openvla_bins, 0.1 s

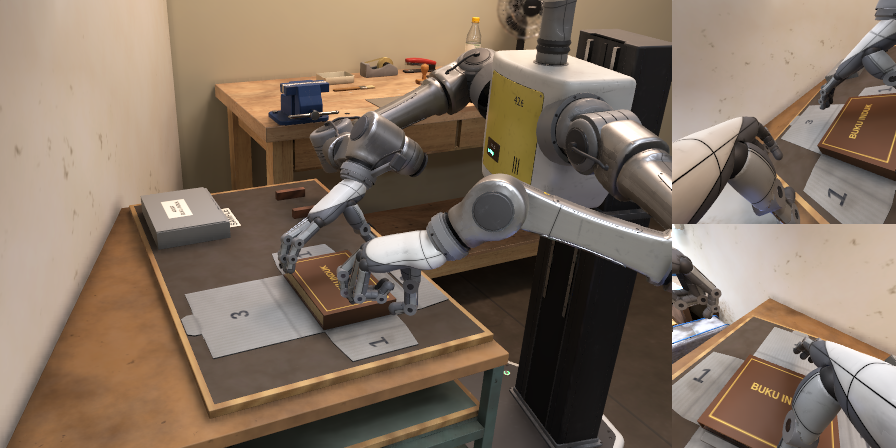R 9 72 1110, 17 98 13, -92 20 -34, 104, tips 6 -39 115, 25 143 112, 6 142 113, -11 143 108. L 53 117 924, -22 85 49, 97 24 1, 26, tips 15 -21 122, 17 -80 123, 7 -47 80, -11 -43 71. Base. Camera 605, 2 -91 -42

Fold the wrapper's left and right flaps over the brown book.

126 120 130 128 128 128 255 128 128 128 128 128 128 128 128 128 128 128 128 128 128 128 128 128 128 63 128 128 128 128 128 128 128 128 128 128 128 128 128 128 128
